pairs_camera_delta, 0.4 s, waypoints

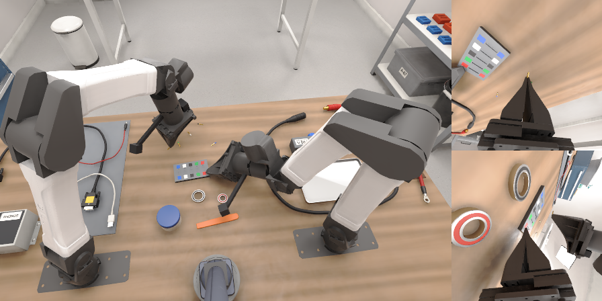R -47 61 716, -74 -12 66, -57 -42 -71, 0. L -163 -18 737, 9 48 87, -73 -56 38, 1. Camera 1455, 0 -58 -81

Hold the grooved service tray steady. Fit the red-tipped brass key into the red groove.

R: position x=+1 y=+0 z=+0 rotation rx=+0.0 ry=+0.0 rz=-0.1 | L: position x=+53 y=+25 z=-16 rotation rx=+4.0 ry=-13.3 rz=-27.7 grip=-1
